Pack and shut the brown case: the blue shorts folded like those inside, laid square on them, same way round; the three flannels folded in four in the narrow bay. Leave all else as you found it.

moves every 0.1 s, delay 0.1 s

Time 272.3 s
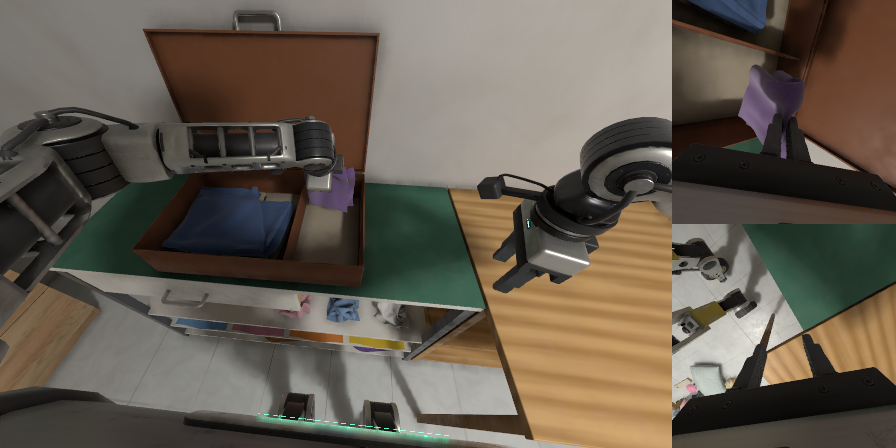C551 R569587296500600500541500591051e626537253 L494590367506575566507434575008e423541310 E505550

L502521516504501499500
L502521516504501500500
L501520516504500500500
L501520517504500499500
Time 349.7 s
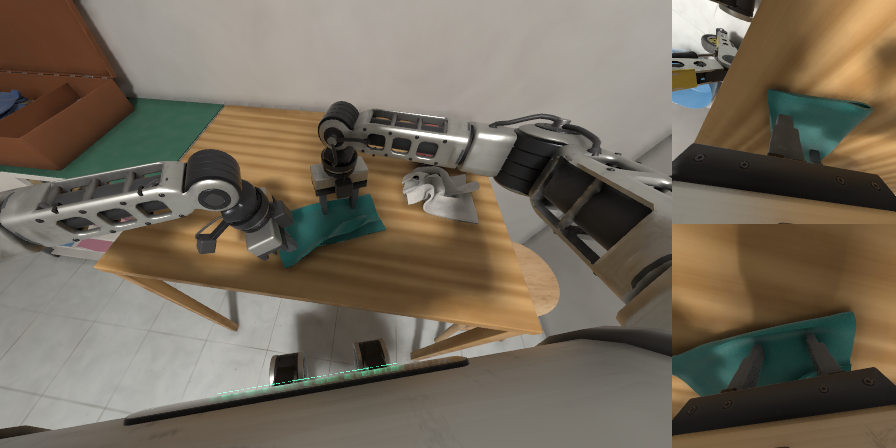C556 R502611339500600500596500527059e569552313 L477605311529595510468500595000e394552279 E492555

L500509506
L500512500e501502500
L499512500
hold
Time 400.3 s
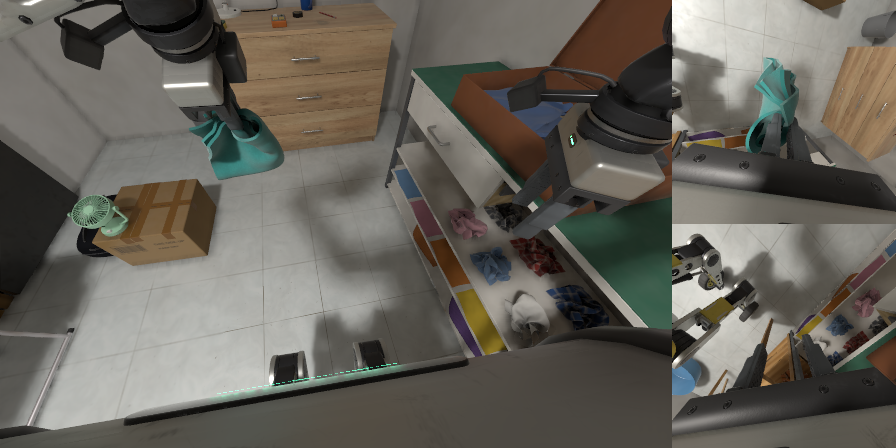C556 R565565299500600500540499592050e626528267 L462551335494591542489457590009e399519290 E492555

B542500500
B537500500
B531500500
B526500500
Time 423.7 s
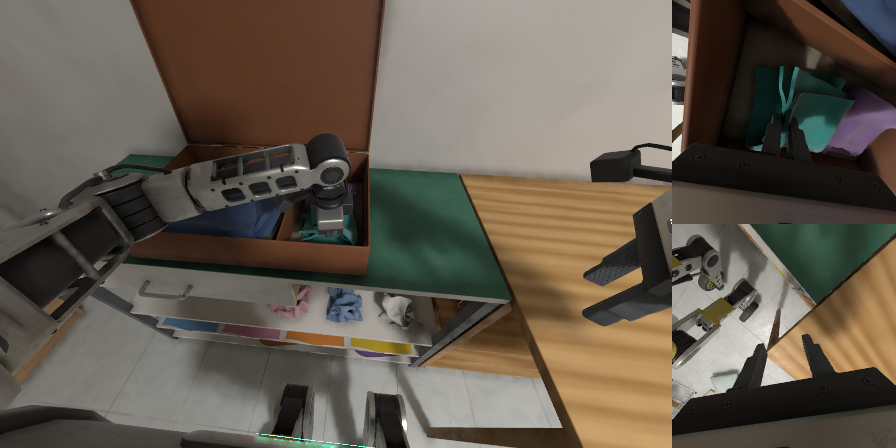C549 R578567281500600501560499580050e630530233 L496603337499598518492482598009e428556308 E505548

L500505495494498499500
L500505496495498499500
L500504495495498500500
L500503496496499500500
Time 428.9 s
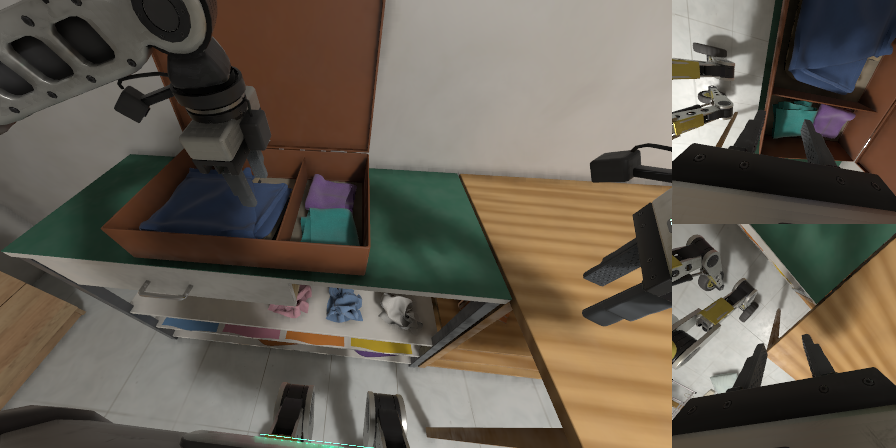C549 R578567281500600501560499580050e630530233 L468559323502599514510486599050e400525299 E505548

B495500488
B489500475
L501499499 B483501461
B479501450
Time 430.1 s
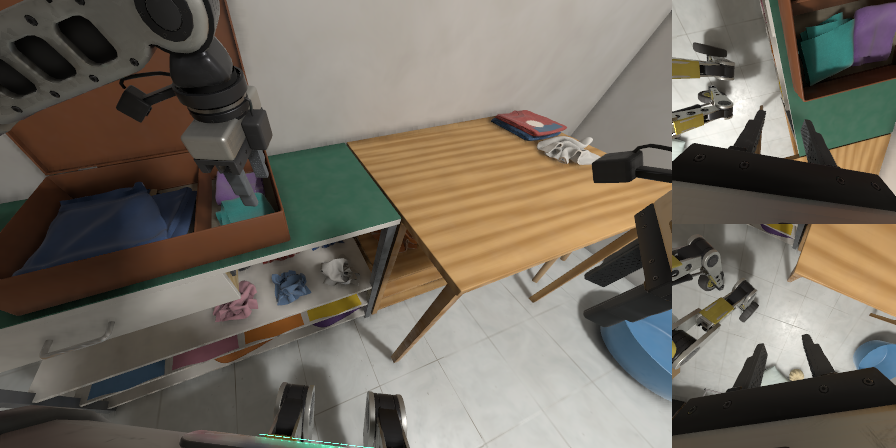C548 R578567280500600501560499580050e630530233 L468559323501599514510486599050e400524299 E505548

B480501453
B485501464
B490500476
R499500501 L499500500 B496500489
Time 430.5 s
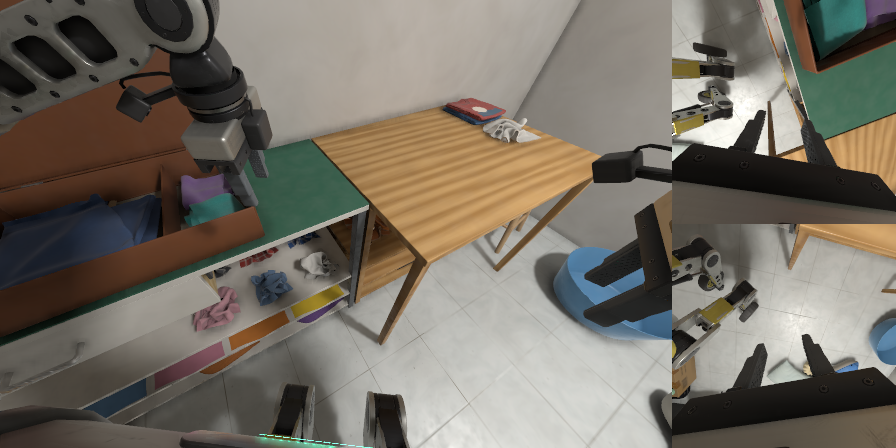C548 R578567280500600501560499580050e630530235 L468559323501599514510486599050e399524299 E505548

L498500500 B500500495
B501500491
B500500482
L502500500 B499500473
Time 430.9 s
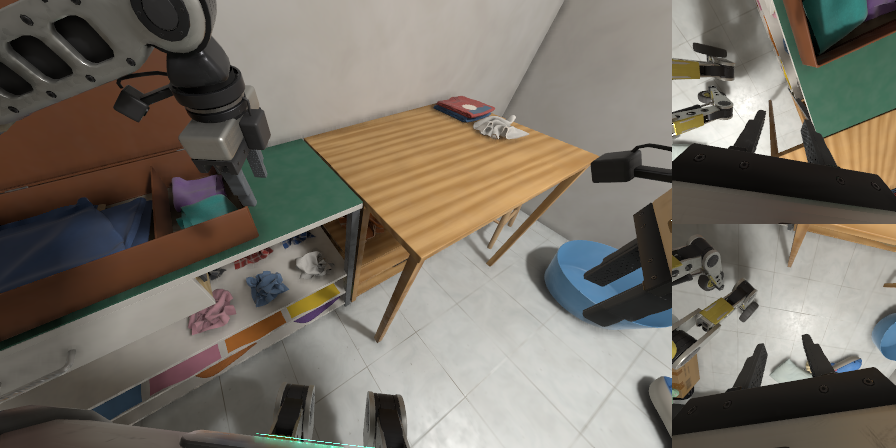C549 R578567280500600501560499580050e630530234 L468559323502599514510486599050e399524298 E505548

B499500464
B500500457
B500500450
B500500444
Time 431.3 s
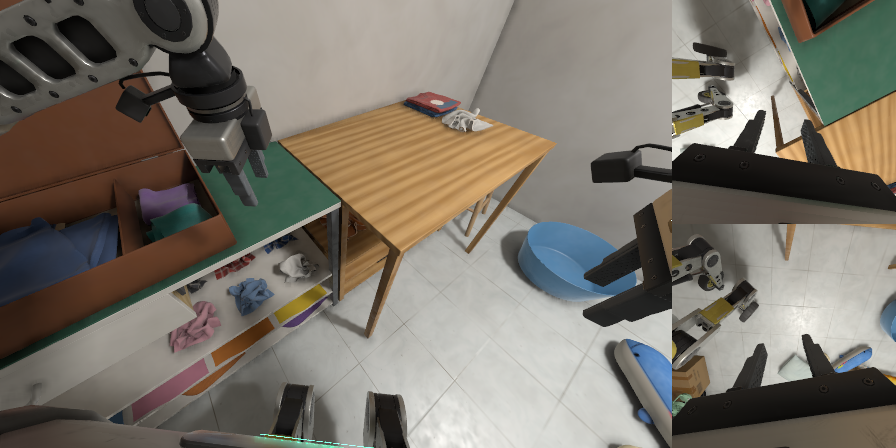C549 R578567280500600501561499580050e630530233 L468559323502599514510486599050e400525299 E505548

B500500438
B500500433
R501500499 L501500500 B500500429
B500500426
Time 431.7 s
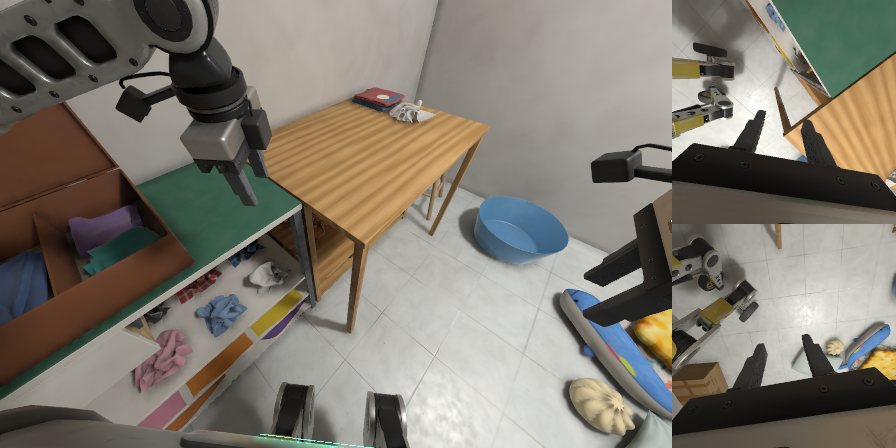C549 R578567280500600501560499580050e630530233 L468559323501599514510486599050e400525299 E505548

R500500500 B500500423
B500500421
B500500419
B500500419
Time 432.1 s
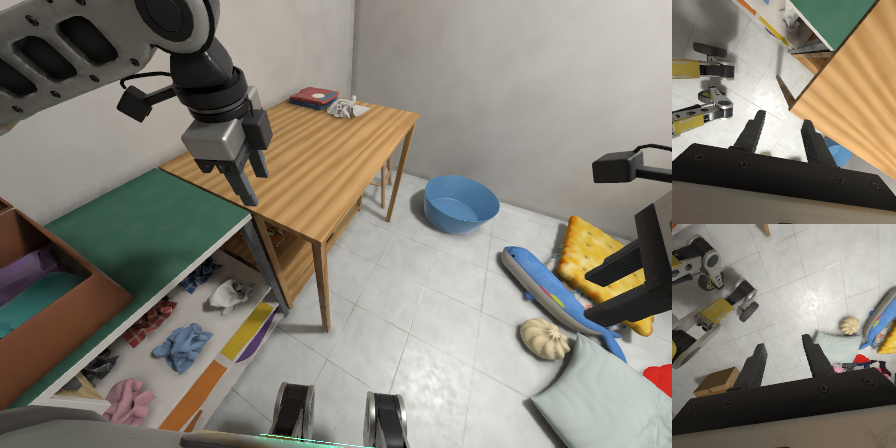C549 R578567280500600501560499580050e629530237 L469559323501599514510486599050e398525296 E505548

B500500421
B500500423
B500500425
B500500428
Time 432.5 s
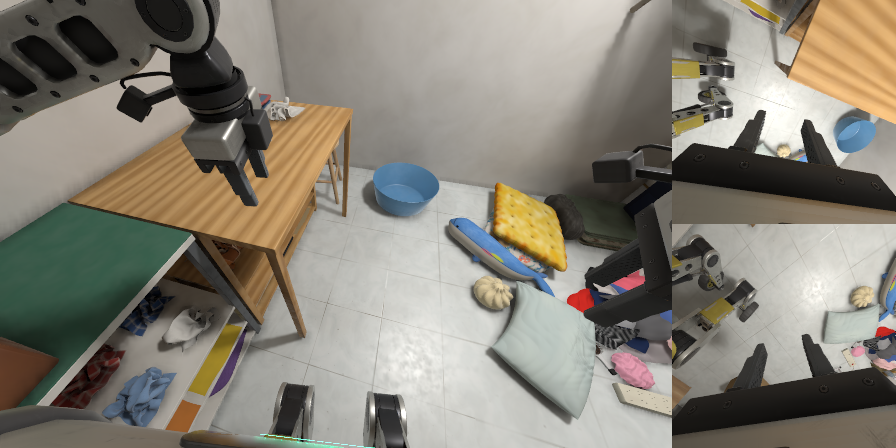C549 R578567280500600501560499580050e629530237 L469559323501599514510486599050e398525296 E505548

B500500432
B500500437
B500500444
B500500450
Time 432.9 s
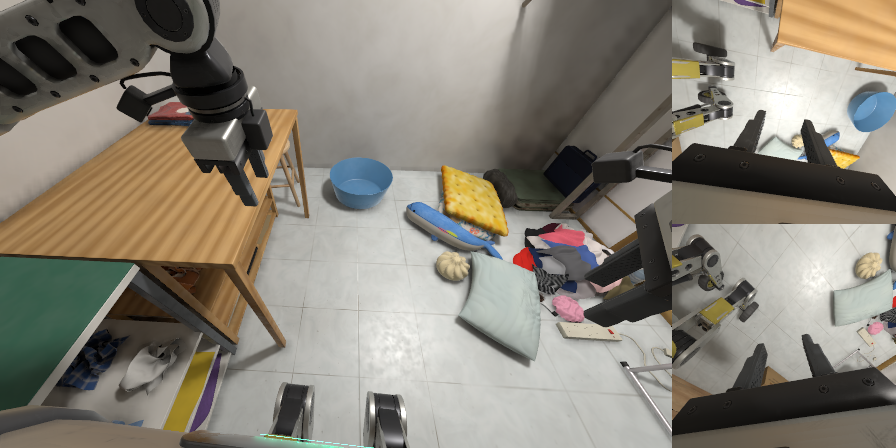C549 R578567280500600501560499580050e630530236 L469559323501599514510486599050e399525297 E505548

L499500500 B500500457
B500500464
B500500472
R499500501 B500500480
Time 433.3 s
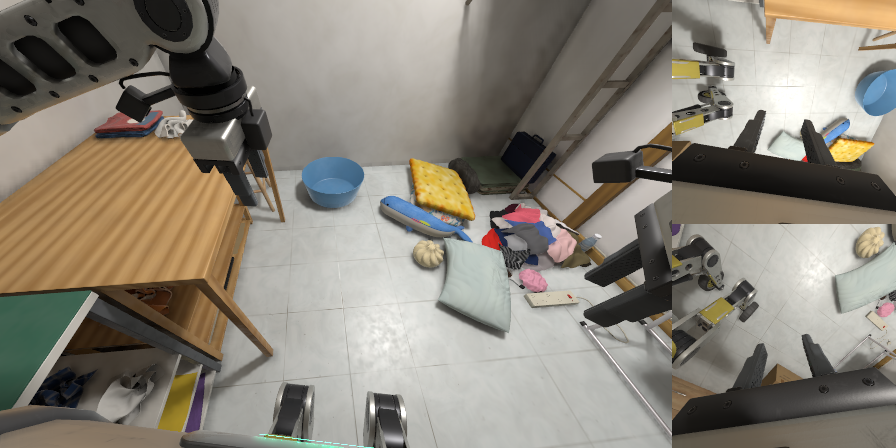C549 R578567280500600501560499580050e630530234 L468559323501599514510486599050e399525298 E505548

L499500500 B500500488
B501500496
B504500500
B510500500
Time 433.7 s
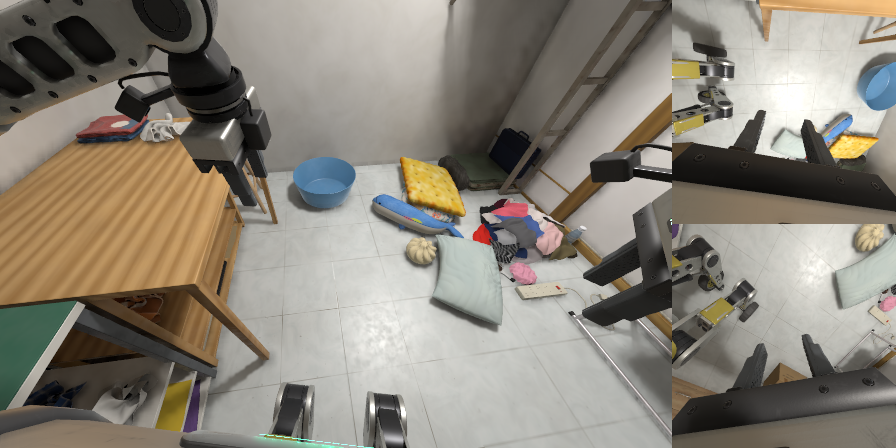C548 R578567281500600501560499580050e630530233 L468559323501599514510486599050e400525299 E505548

B516500500
B522500500
B528500500
B534500500
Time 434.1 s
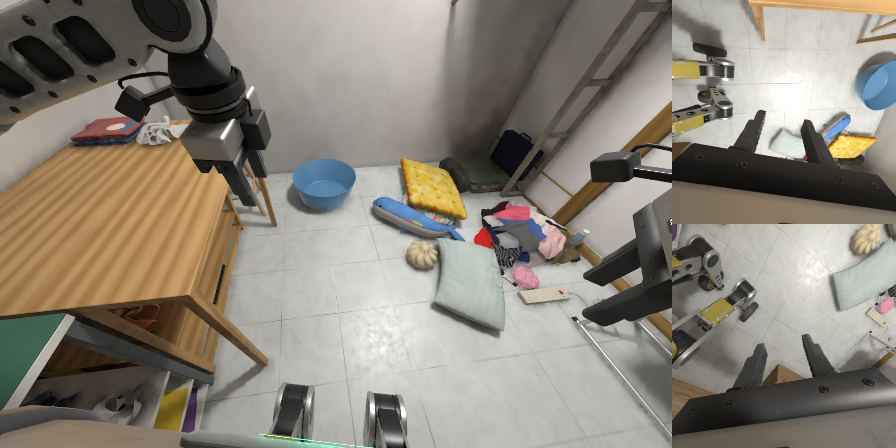C548 R578567281500600501560499580050e630530232 L468559323502599514510486598050e400525298 E505548

B539500500
B544500500
L500500500 B549500500
B553500500
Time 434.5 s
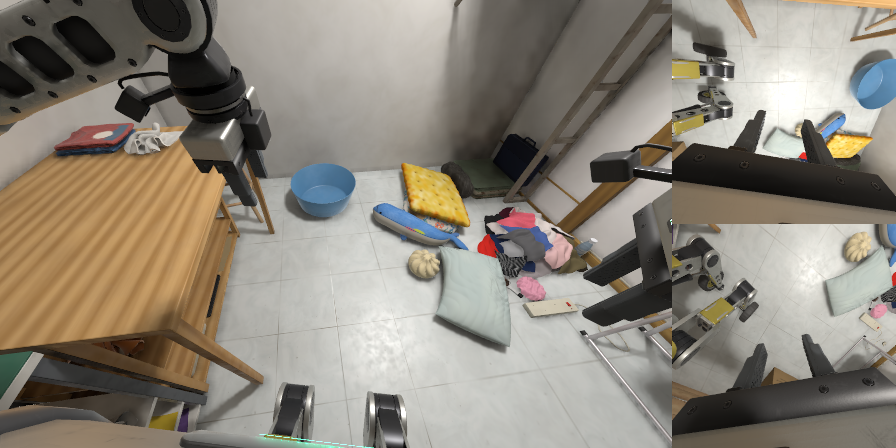C548 R578567281500600501560499580050e630530234 L468559323502599514510486598050e400525299 E505548

B557500500
B561500500
B564500500
B566500500
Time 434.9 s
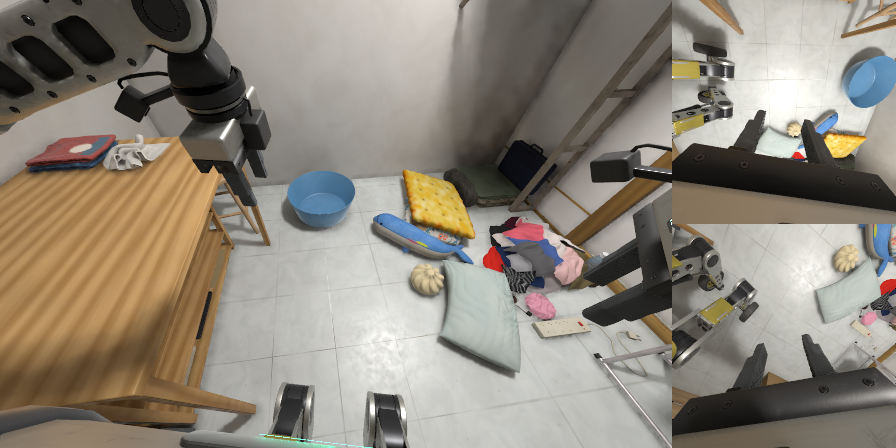C548 R578567281500600501560499580050e630530234 L468559323502599514510486598050e400525299 E505548

B568500500
B569500500
B571500500
B571500500
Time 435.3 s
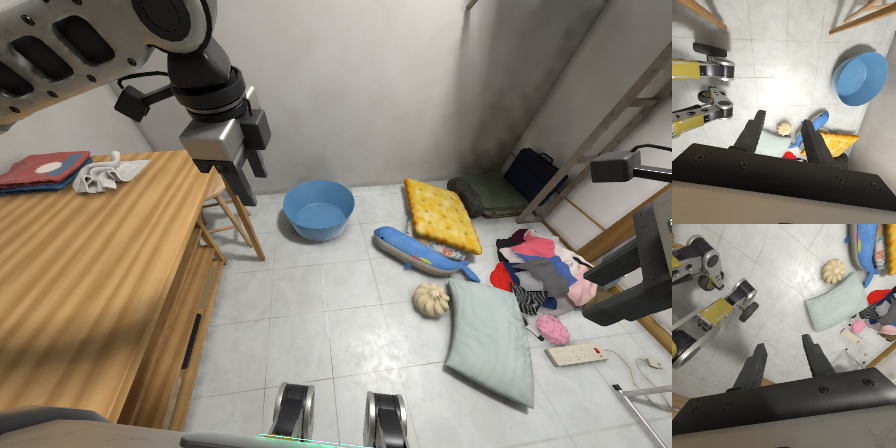C549 R578567281500600501560499580050e630530233 L468559323502599514510486599050e400525299 E505548

B571500500
B571500500
B570500500
B568500500
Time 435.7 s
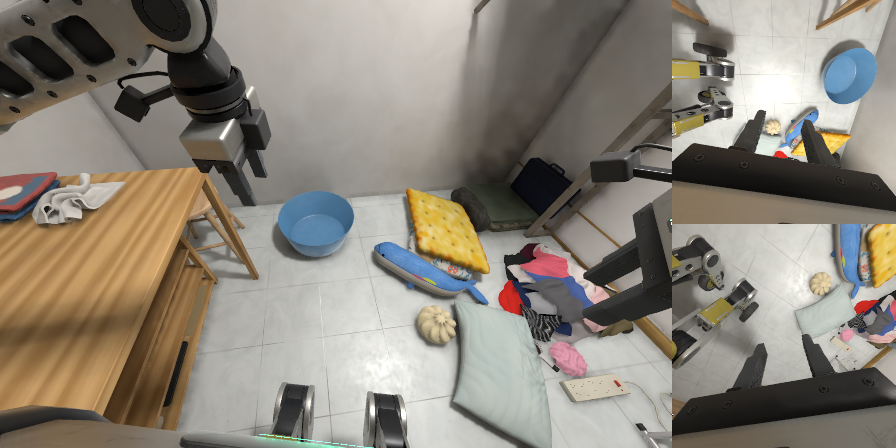C549 R578567281500600501560499580050e629530229 L468559323502599514510486599050e399525295 E505548

B566500500
B563499500
B560499500
B557500500
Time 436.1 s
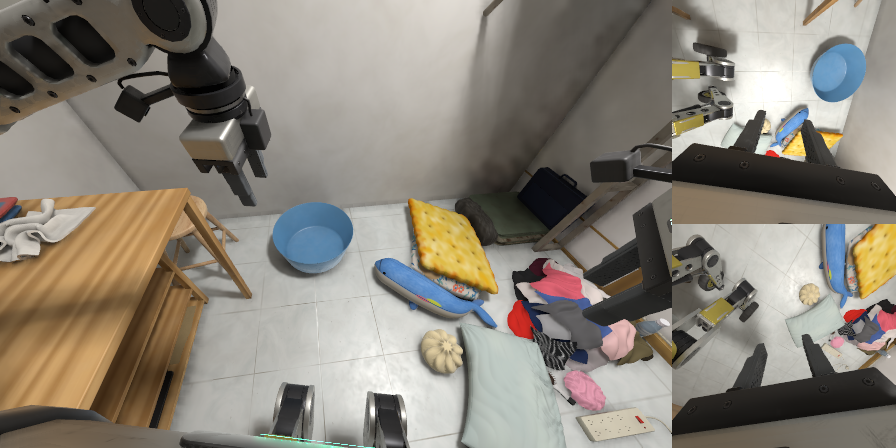C549 R578567281500600500560499580050e630530233 L468559323502599514510486599050e400525299 E505548

B553501500
B548500500
B543500500
B538500499
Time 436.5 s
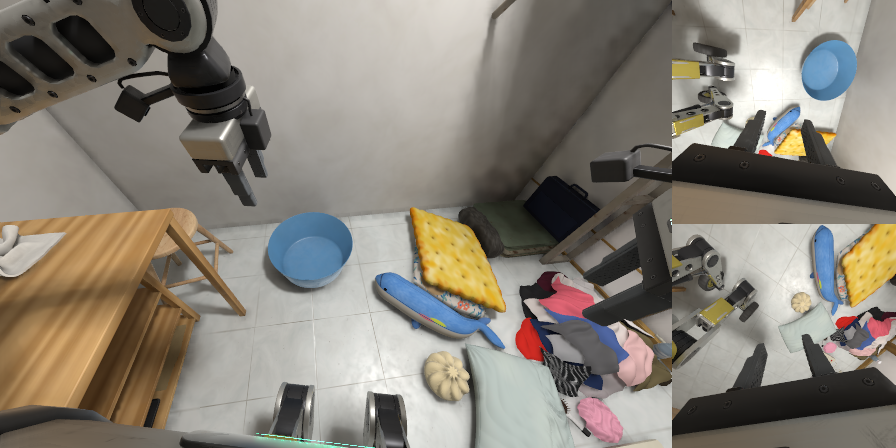C549 R578567281500600500560499580050e630530231 L468559323502599514510486599050e400525296 E505548

B533500499
B528500500
B522500501
B516500500
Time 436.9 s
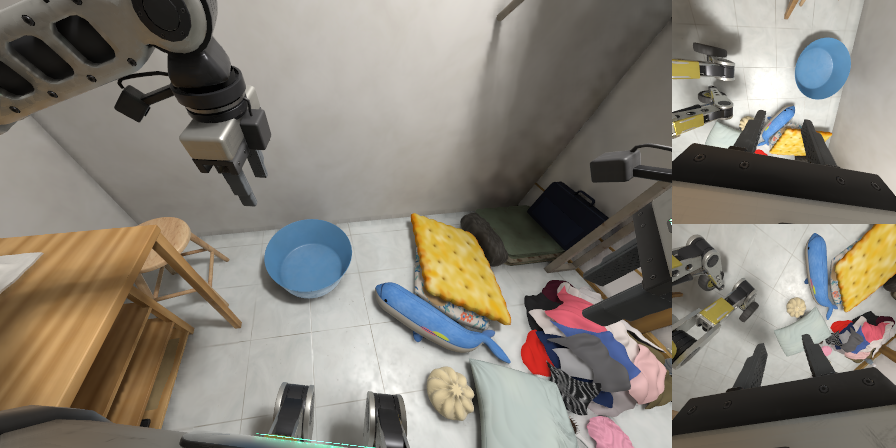C549 R578567281500600500560499580050e630530232 L468559323501599514510486599050e400525298 E505548

B509500500
B504500500
B502500503
B503500508
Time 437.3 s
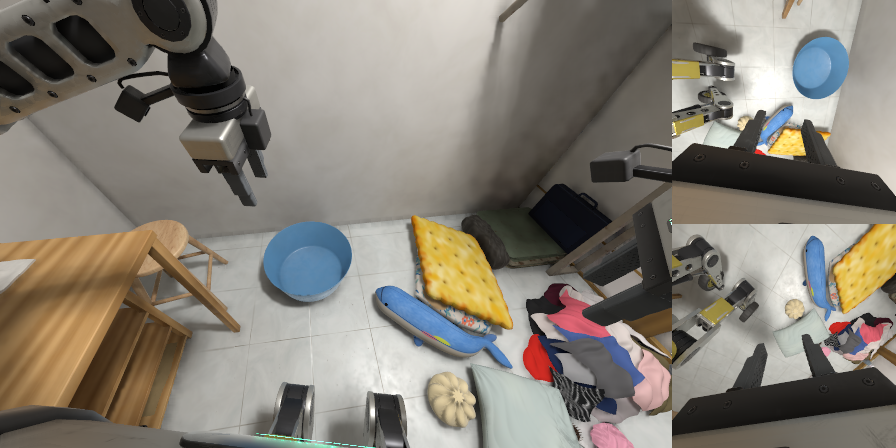C549 R578567281500600501560499580050e630530233 L468559323502599514510486599050e400525299 E505548

B505500515
B507500521
B509500526
L499500500 B511500532
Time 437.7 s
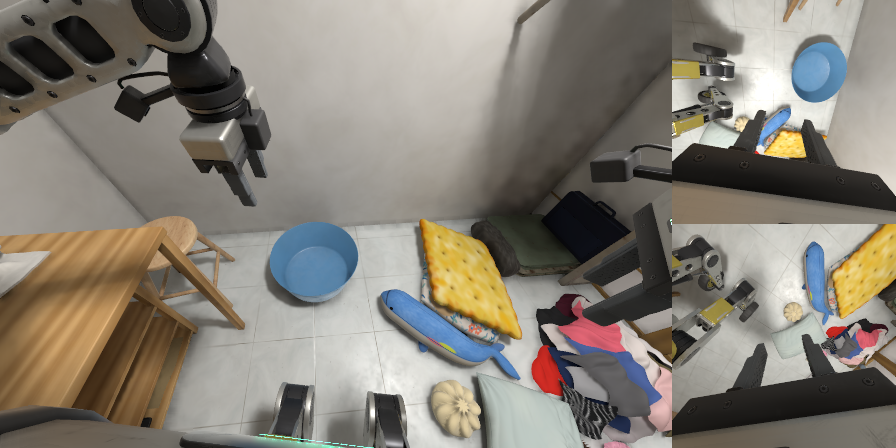C549 R578567281500600501560499580050e630530232 L468559323502599514510486598050e401525299 E505548

R500500501 B513500538
B515501543
B517501548
R499500500 L500501500500499500500 B519501552
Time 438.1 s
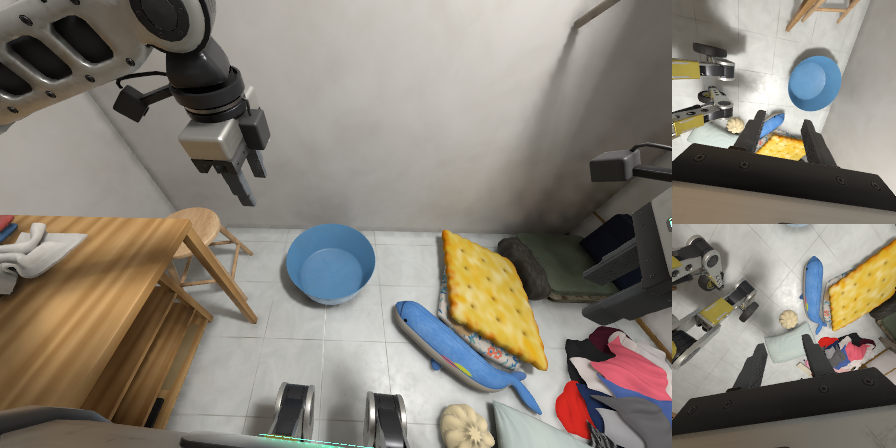C549 R578567281500600501560499580050e630530230 L468559323502599514510486598050e401525300 E505548

B520501557
L500500500 B521501561
B522501566
B523502569
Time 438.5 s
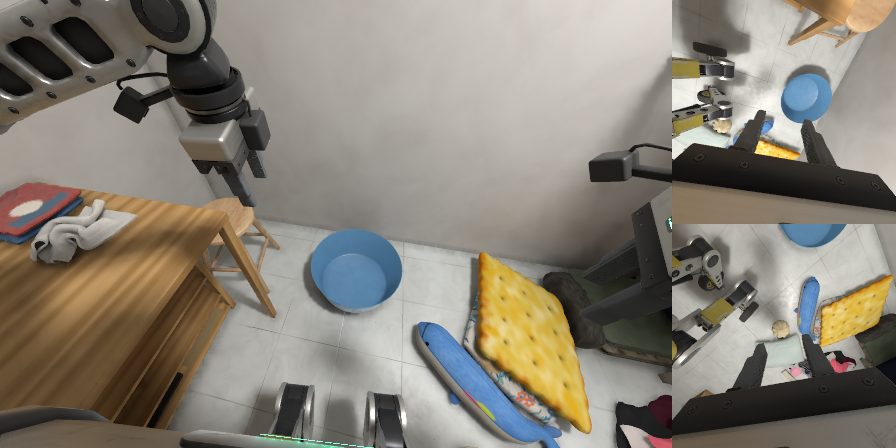C549 R578567281500600500560499580050e630530229 L468559323501599514509486599050e401525300 E505548

R500500501 L499500500 B525502572
B526502575
B527502577
B527502579
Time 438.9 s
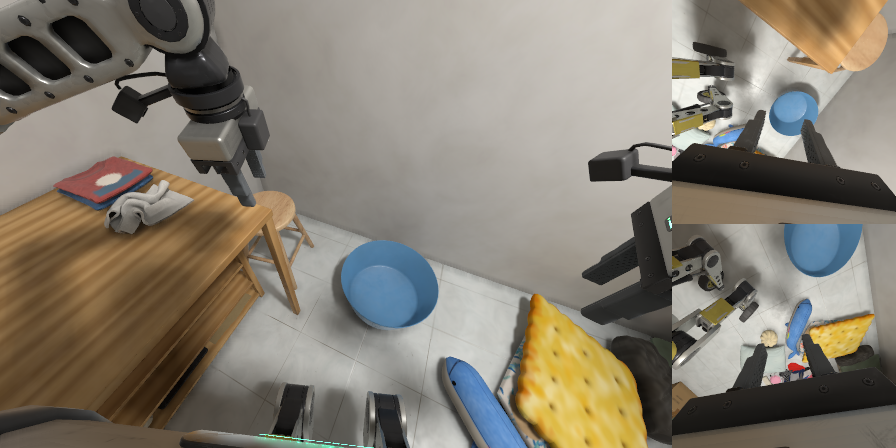C549 R578567281500600500560499580050e630530228 L468559323501599514509486599050e402525300 E505548

B528502581
B528502582
B528502583
B528502583
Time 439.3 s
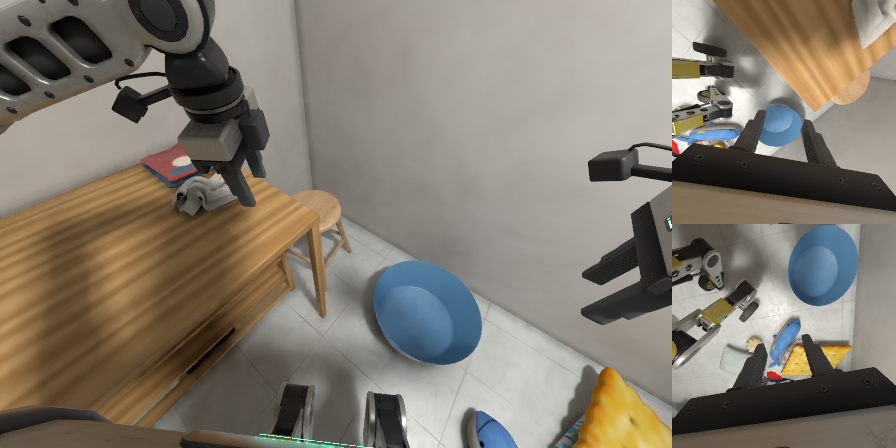C549 R578567281500600500560500580050e630530234 L468559323501599514509486599050e399525298 E505548

B529502583
B529502583
B528502582
B527502580
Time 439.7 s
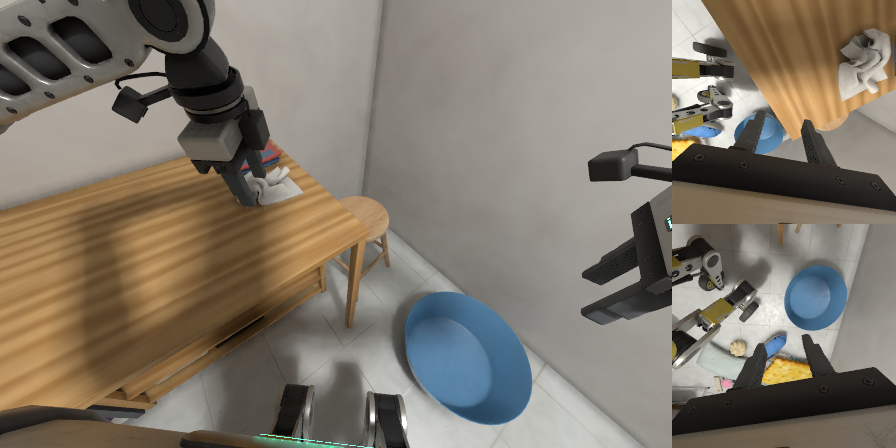C549 R578567281500600500560500580050e630530228 L468559323501599514509486599050e402525300 E505548

B527502578
B526502575
B525502573
B524502570
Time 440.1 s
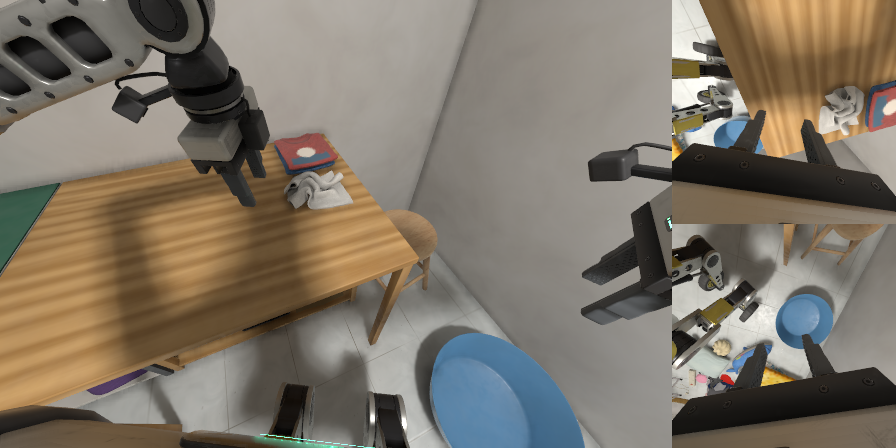C549 R578567281500600500560500580050e630530234 L468559323501599514509486599050e399525298 E505548

B523501567
B521501563
B520501559
L500500500 B519501554
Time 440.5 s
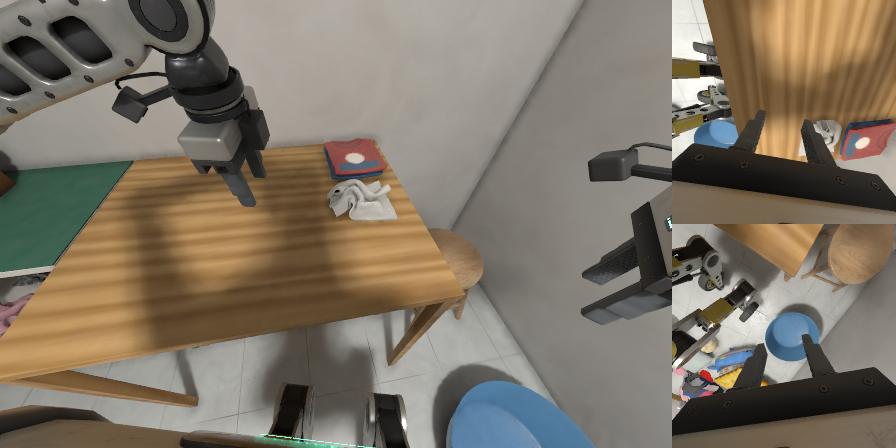C549 R578567281500600500560499580050e630530230 L468559323501599514509486599050e401525300 E505548

B517501549
R500500499 B515501544
B514500539
B512500534
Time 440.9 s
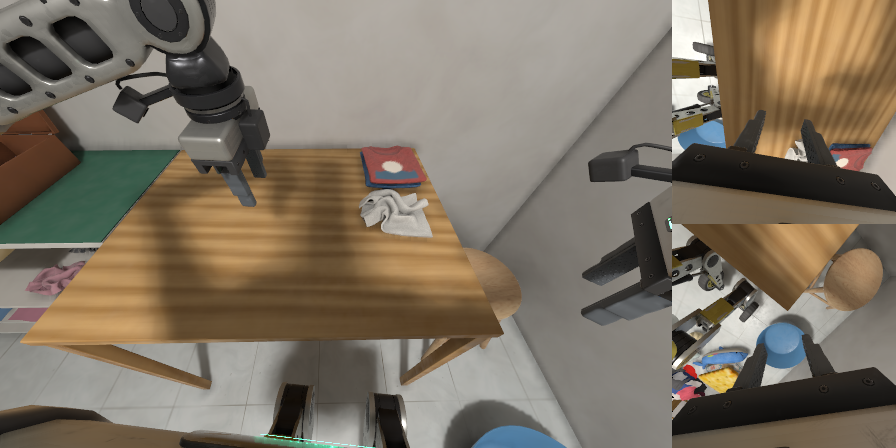C549 R578567281500600500560499580050e630530231 L468559323502599514509486599050e401525299 E505548

L501500500 B510500529
B507500523
B505500516
R501500499 L501500500 B504500510
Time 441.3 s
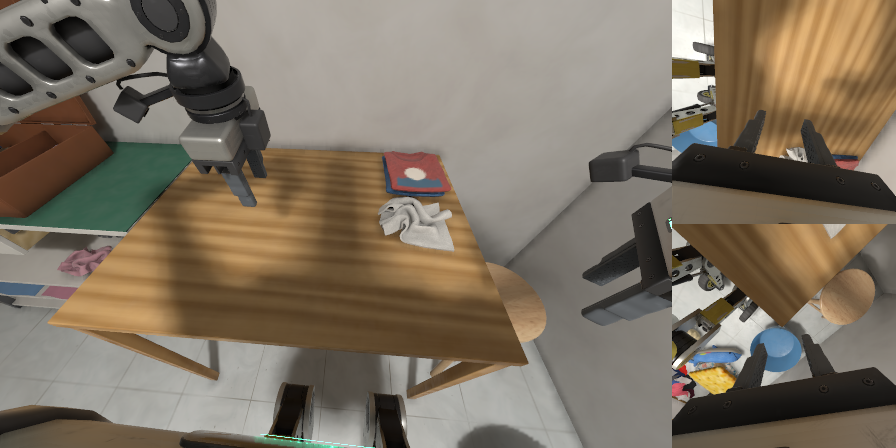C549 R578567281500600500560499580050e630530233 L468559323501599514509486599050e400525299 E505548

B502500505
hold
hold
hold
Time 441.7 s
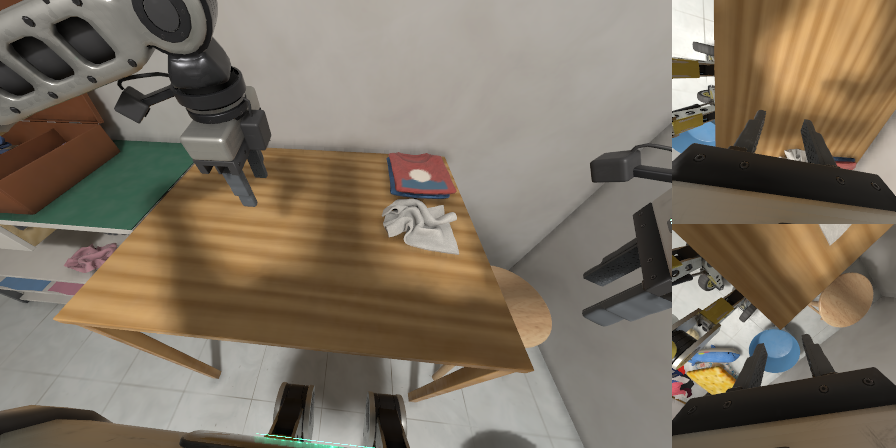C549 R578567281500600501560499580050e630530234 L468559323501599514509486599050e400525299 E505548

hold
E495502
E477507
E456513
E447516
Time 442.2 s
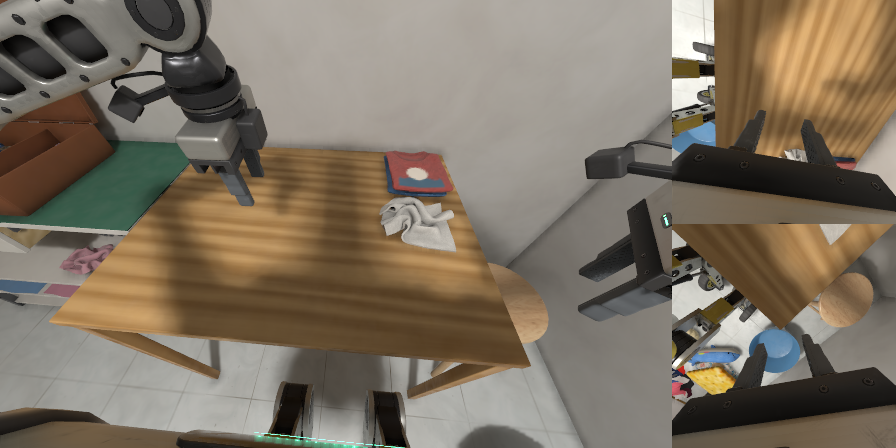C549 R577567283500600501558499581050e630530237 L466559322501599514506486599050e398524296 E503548

E458513
hold
hold
hold
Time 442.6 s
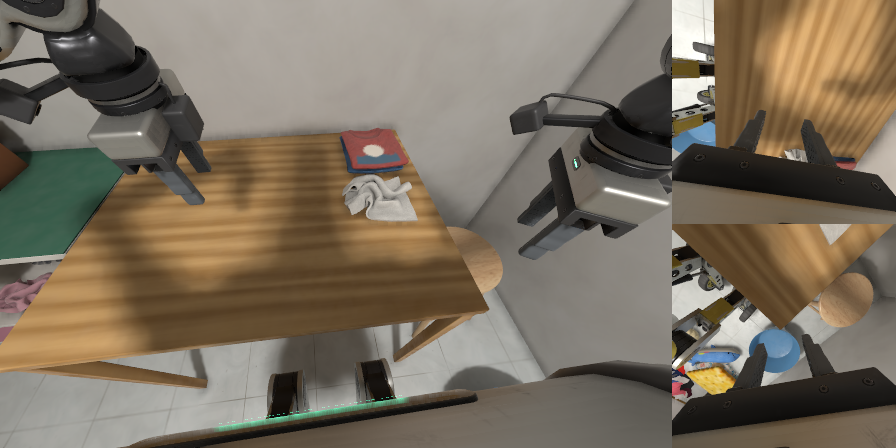C552 R566566297500600501542499591050e627529262 L449558315498599514487486598050e388523277 E493552

hold
hold
hold
R497505510500497500500 L516507507500498498500
R493509520500494500500 L531514514500496497497
